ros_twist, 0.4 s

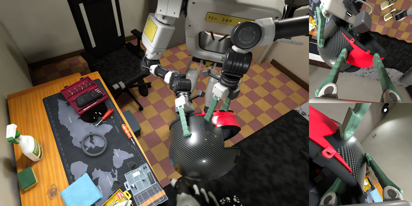R 633 -54 330, 94 33 -9, 28 -58 76, 28. L 527 33 383, 12 6 -99, -78 63 -6, 88. Camera 1027 -121 1022, -59 -13 -80, -28 96 4

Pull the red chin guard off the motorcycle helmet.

right_twist: {linear: {x: -0.017, y: 0.051, z: -0.022}, angular: {x: 0.32, y: 0.07, z: -0.05}}
right_gripper: {position: 0.000}
left_twist: {linear: {x: -0.008, y: 0.036, z: 0.016}, angular: {x: 0.39, y: 0.03, z: -0.13}}
left_gripper: {position: 0.088}
